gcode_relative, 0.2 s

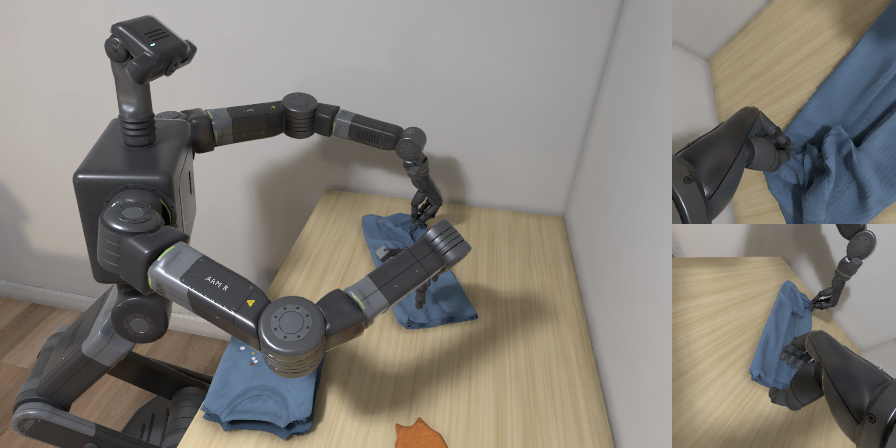R 558 -170 102, 0 1 -100, 10 100 1, 47, tips 15 16 124, 21 78 125, 4 78 125, -12 78 121, -28 80 109. L 654 187 51, -33 7 -94, -92 21 34, 0, tips 14 -41 124, 22 -49 125, 4 -50 126, -13 -51 121, -28 -52 109. Base. Camera 300 -960 791, 9 84 -54, 99 -12 -1

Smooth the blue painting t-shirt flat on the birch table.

T1 G91 G1 X0.0 Y0.0 Z0.0 A0.0 B0.0 C0.0 S46.6
T2 G91 G1 X-1.4 Y-0.1 Z0.6 A-0.1 B-0.9 C0.5 S0.0
T2 M100 (thumb) -1.1 0.0 -0.1
T2 M100 (index) 0.6 -0.9 1.0
